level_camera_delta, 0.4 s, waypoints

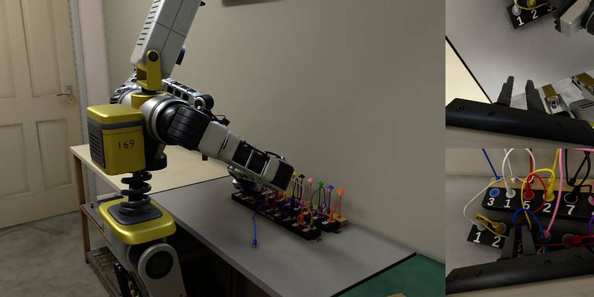R 130 594 1457, 38 73 57, 83 0 -56, 10. L -72 446 1500, 0 100 0, -2 0 -100, 25. Base. Camera 643, 0 27 96, 100 1 0

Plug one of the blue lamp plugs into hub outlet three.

R500518496495500503490 L502501502500500500500 B500500500
